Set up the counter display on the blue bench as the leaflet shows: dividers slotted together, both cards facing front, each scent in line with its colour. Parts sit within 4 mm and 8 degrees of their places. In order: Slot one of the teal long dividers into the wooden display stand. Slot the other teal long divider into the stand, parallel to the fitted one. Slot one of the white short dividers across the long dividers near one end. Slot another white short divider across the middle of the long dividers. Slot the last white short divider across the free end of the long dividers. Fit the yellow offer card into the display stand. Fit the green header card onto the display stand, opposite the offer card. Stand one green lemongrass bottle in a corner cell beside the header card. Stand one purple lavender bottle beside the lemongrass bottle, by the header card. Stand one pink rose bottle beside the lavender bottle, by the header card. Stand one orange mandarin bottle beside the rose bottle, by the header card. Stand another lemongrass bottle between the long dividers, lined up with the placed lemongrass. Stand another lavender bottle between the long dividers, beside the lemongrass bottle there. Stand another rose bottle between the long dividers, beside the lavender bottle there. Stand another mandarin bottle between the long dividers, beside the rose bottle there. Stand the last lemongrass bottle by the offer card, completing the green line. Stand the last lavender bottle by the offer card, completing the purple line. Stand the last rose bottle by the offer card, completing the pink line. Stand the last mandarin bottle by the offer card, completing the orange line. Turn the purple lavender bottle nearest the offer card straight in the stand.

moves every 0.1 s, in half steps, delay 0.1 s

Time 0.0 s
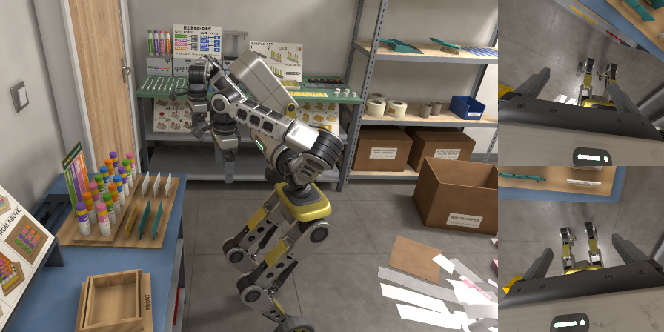C530 R462649564500600500468500595110e464607635 L491643488500600500468500595110e555607459

hold
R500496500 L500496500
R500488500e500488500 L500488500e500488500
R500476500e500476500 L500476500e500476500
R500466500e500464500 L500466500e500464500
R500456500e500458500 L500456500e500458500
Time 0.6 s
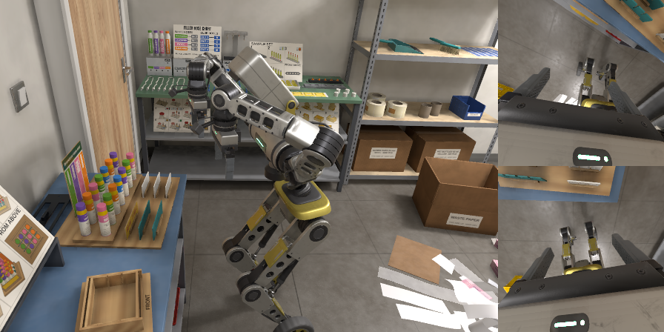C530 R462644564500600500468500595110e464603635 L491639488500600500468500595110e555602459

R500446500e501454498 L500446500e499452502
R500448500e501454498 L500448500e499454502
R500456500e500456500 L500454500e499456502
R500460500e500458500 L500460500e500458500
R500458500e500458500 L500458500e500458500
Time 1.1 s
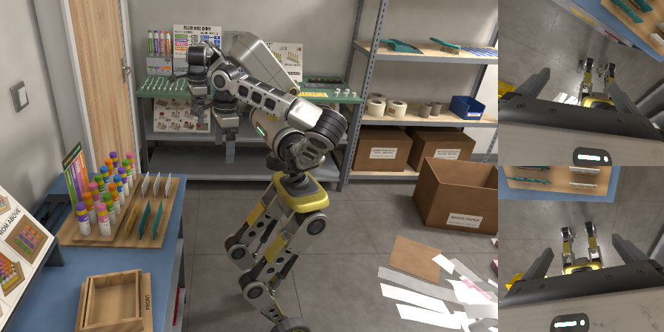C530 R462631564500600500468500595110e464591635 L491626488500600500468500595110e554590459

R500456500e500458500 L500458500e500458500
R500460500e500458500 L500460500e500458500
R500460500e500458500 L500460500e500458500
R500458500e500458500 L500458500e500458500
R500458500e500458500 L500458500e500458500
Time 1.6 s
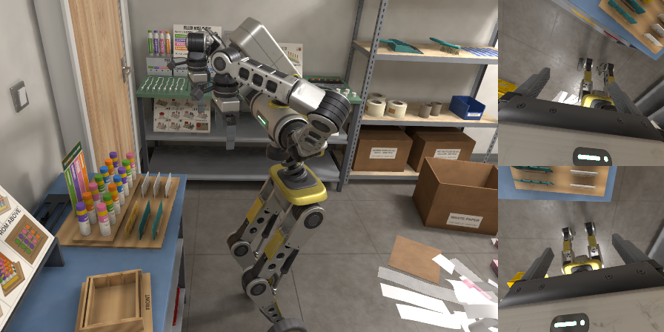C530 R462620564500600500468500595110e464579635 L491614488500600500468500595110e554579459

R500460500e500458500 L500460500e500458500
R500458500e500458500 L500458500e500458500
R500458500e500458500 L500458500e500458500
R500460500e500458500 L500460500e500458500
R500460500e500458500 L500460500e500458500
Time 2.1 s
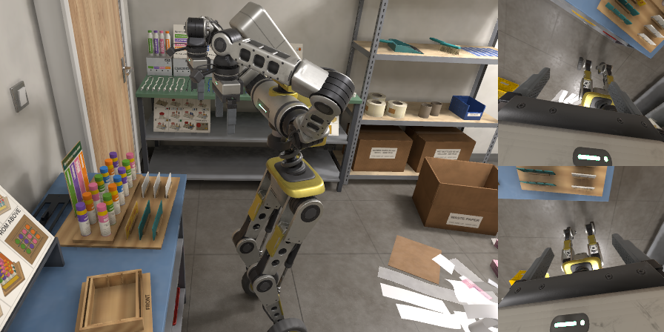C530 R462609564500600500468500595110e464568635 L491603488500600500468500595110e554568459

R500462500e499460502 L500462500e501460498
R500472500e497462501 L500472500e499464496
R500484500e497476501 L500484500e501478496
hold
hold
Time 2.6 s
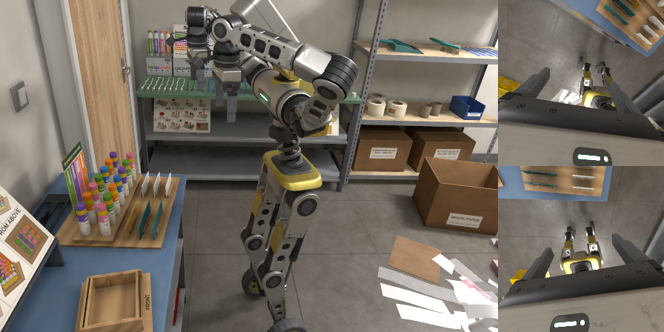C530 R462603564500600500468500595110e464561635 L491597488500600500468500595110e555561459

hold
B500500503
B500500507
L500500500 B500500513
B500500520
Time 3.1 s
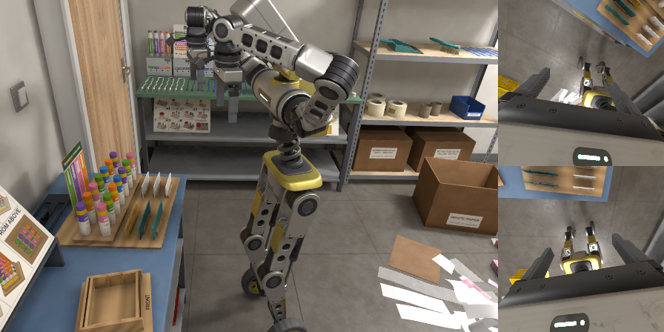C530 R463603563500600500467500594110e463561634 L493597487500600500466500594110e557561459

B500500526
R501500498 L501500498 B500500531
B500500537
B500500542
B500500547
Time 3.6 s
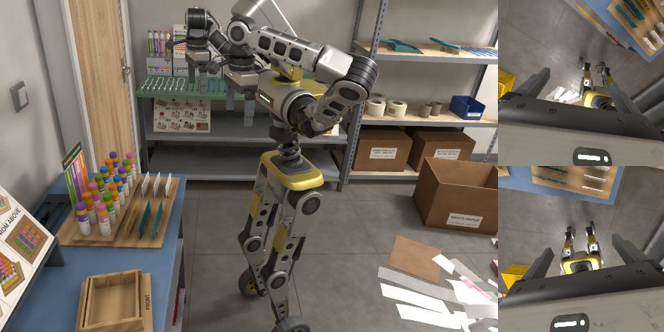C530 R464603552500600500455500589110e456561623 L503597481500600500455500589110e570561461

B500500552
L502500501 B500500558
B500500562
B500500566
L501498498 B500500569
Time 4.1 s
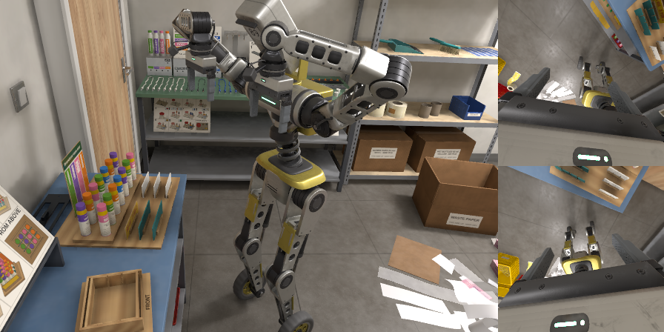C530 R470603535500600500437500578110e447561602 L524597473500600500437500578110e594561469

B500500573
R501500499 B500500576
B500500579
B500500581
B500500583
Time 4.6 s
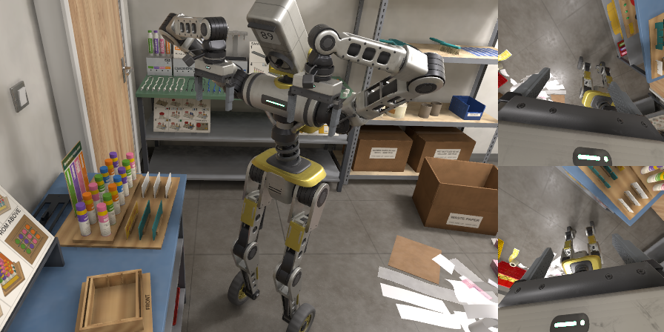C530 R484603514500600500418500557110e443561572 L553597471500600500418500557110e621561486

B500500585
L501500502 B500500587
B500500588
B500500587
B500500587
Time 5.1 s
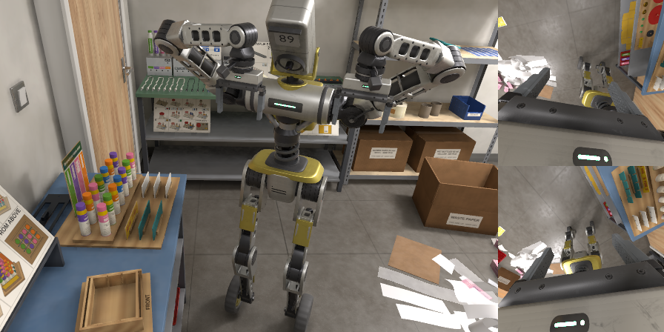C530 R505603497500600500404500528110e448561539 L585597478500600500404500528110e645561514

B500500587
B500500587
L500500500 B500500585
B500500583
B500500581
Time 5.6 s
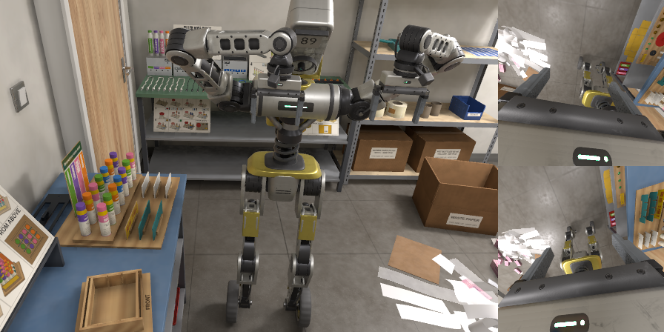C530 R531603488500600500400500496110e463561509 L612597494500600500400500496110e658561547

B500500579
B500500576
B500500573
B500500569
B500500565
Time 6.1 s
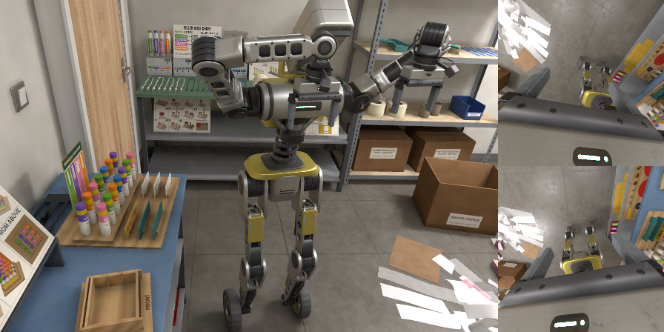C530 R554603486500600500405500469110e483561488 L631597515500600500405500469110e660561578

B500500561
B500500557
R498500499 B500500552
L499500497 B500500547
B500500542
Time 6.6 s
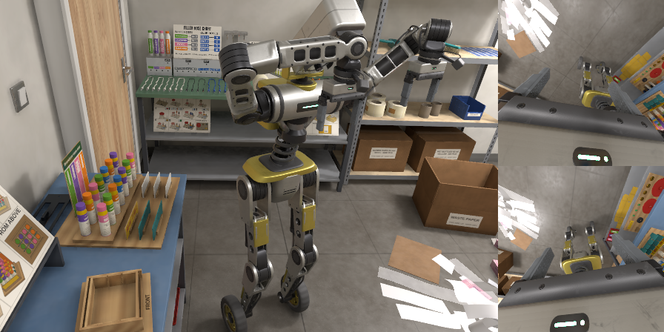C530 R571603489500600500413500450110e502561477 L641597533500600500413500450110e656561601

B500500537
B500500531
B500500525
B500500519
B500500514
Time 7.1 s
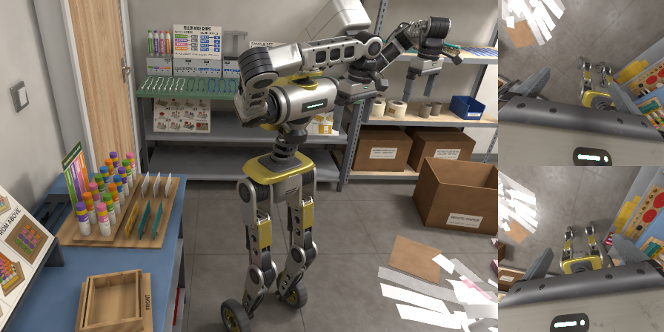C530 R580603492500600500419500441110e512561472 L644597543500600500419500441110e652561612

R498500499 L498500499 B500500508
B501500501
B503500494
B506500487
L501500498 B510500479
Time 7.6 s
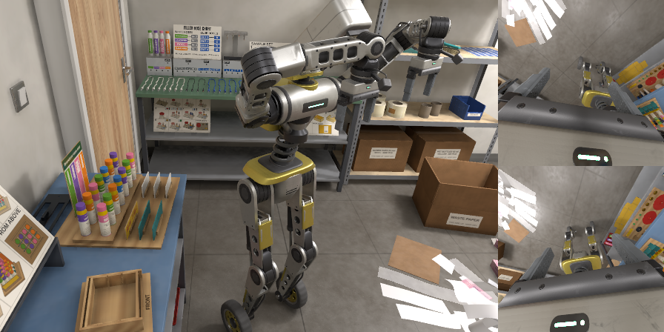C530 R580603491500600500419500441110e512561471 L645597542500600500419500441110e653561611

B514500472
B517499465
L500500497 B520499459
R498500499 L499500497 B524499452
B527499446
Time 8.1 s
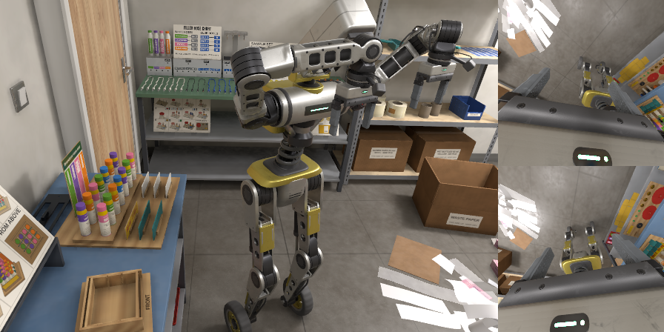C530 R574603480500600500412500453110e504561469 L645597521500600500412500453110e663560588

B529498441
B531498436
B534498431
R498500499 L498500499 B536498426
B538497423
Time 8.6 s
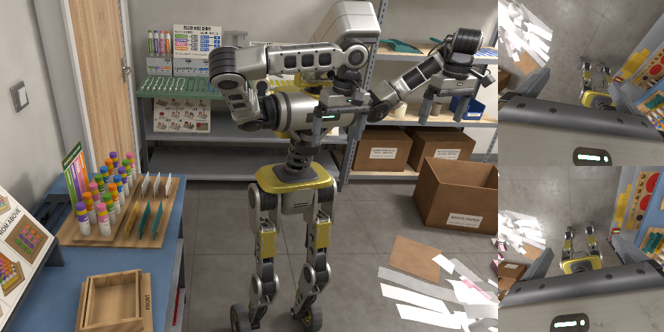C530 R560603461500600500403500476110e489561468 L639597484500600500403500475110e672560545

B539497420
B541497418
B541497416
B542497414
B542497414
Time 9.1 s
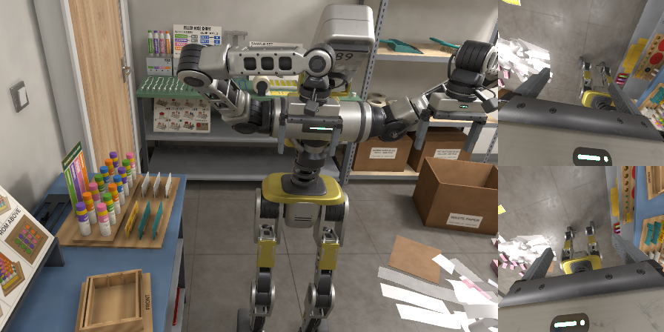C530 R536603443500600500400500506110e471561471 L618597441500600500400500506110e668560489

B542496414
B541496415
B541497417
B540497419
L500500500 B539497421
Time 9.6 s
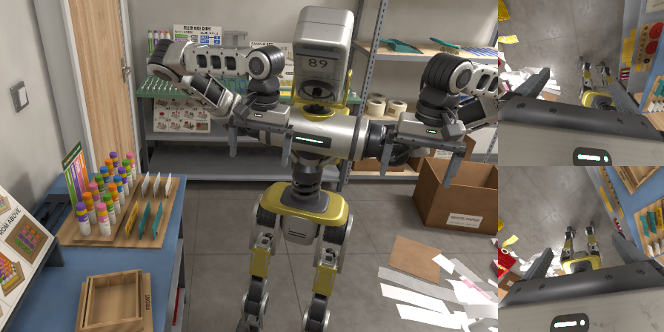C530 R507603433500600500407500537110e454561480 L584597406500600500407500536110e647560436

B537497424
B535498428
B533498433
B530499438
B528499443
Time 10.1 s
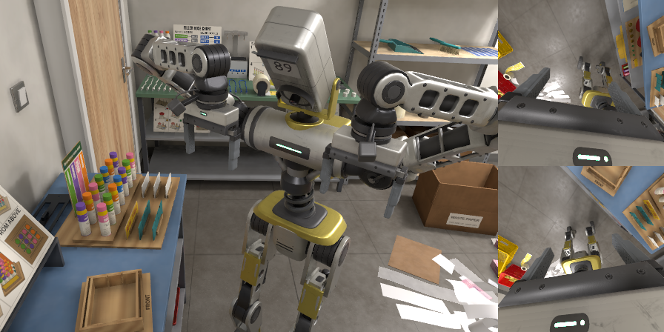C530 R482603432500600500420500559110e443561492 L549597386500600500419500559110e618560399

B525499449
B522499455
L503500500 B519499462
B515499469
R501500499 B512500476
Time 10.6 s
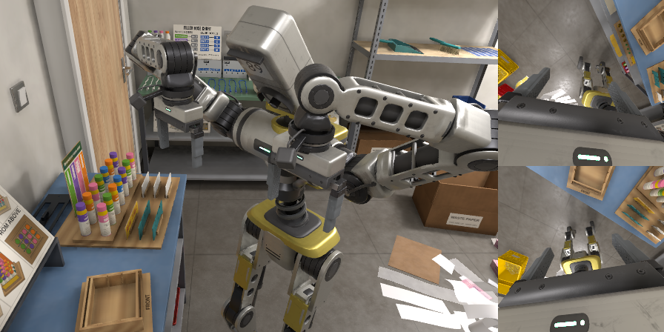C530 R467603435500600500430500571110e437561500 L526597379500600500430500571110e596560381

B508500483
L503500500 B505500490
R503500500
hold
hold
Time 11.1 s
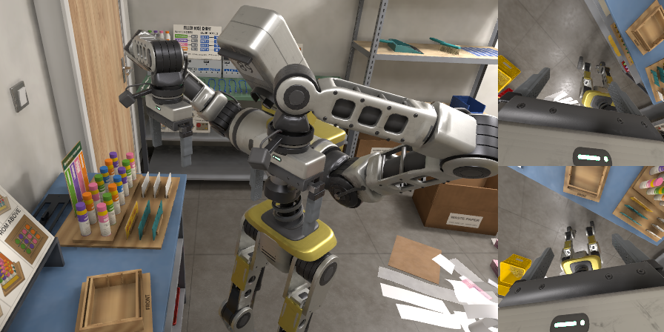C530 R464603436500600500432500574110e437561501 L521597378500600500432500574110e591561377

hold
hold
hold
E486500
E459500
E424500
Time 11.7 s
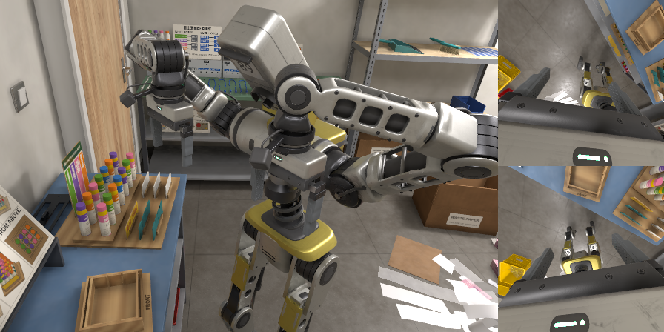C530 R464603436500600500432500574110e437561501 L521597378500600500432500574110e591561377

E394500
E376500
E376500
E393500
E426500
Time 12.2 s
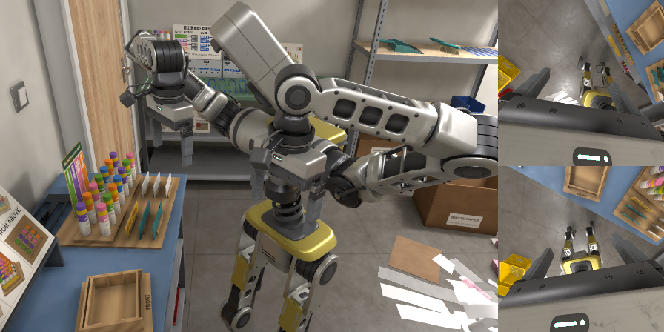C530 R464603436500600500432500574110e437561501 L521597378500600500432500574110e591561377

hold
hold
hold
hold
hold
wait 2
